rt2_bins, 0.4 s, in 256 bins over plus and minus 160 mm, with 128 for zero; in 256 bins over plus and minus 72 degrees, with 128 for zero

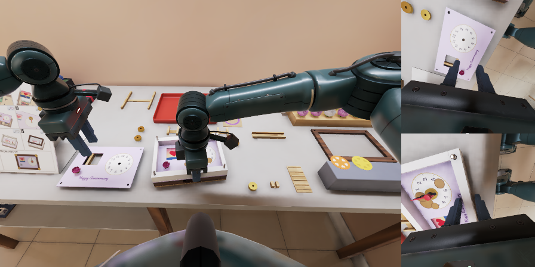R 382 14 49, 1 0 -100, -99 -12 -1, 29. L 407 285 131, 0 0 -100, -99 -12 0, 36. Base. Head 0 44. Camera 111 0 457, 72 0 -69, 0 -100 0

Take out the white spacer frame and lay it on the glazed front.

0 128 128 128 128 128 128 254 128 128 128 128 128 128 171 128 128 128 128 128
